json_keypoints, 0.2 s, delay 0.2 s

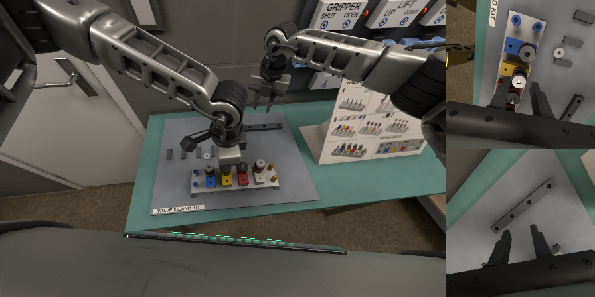R 530 -106 964, 0 0 -100, -30 -95 0, 34. L 309 10 950, 0 0 -100, 98 19 0, 34. Base. Head 4 57. Camera 110 4 1330, 54 4 -84, 7 -100 0
{"right": {"points": [530.3, -105.8, 1083.7, 538.2, -79.8, 963.7, 521.8, -131.7, 963.7]}, "left": {"points": [308.8, 10.3, 1070.5, 335.6, 15.2, 950.5, 282.4, 4.8, 950.5]}, "base": [0.0, 0.0, 0.000], "head": [0.067, 0.998]}

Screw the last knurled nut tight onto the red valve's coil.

{"right": {"points": [530.2, -105.4, 1083.9, 538.1, -79.5, 963.8, 521.8, -131.4, 963.9]}, "left": {"points": [326.0, 27.7, 1070.0, 344.6, 52.3, 950.0, 308.2, 3.0, 949.9]}, "base": [-0.1, 0.0, 0.000]}
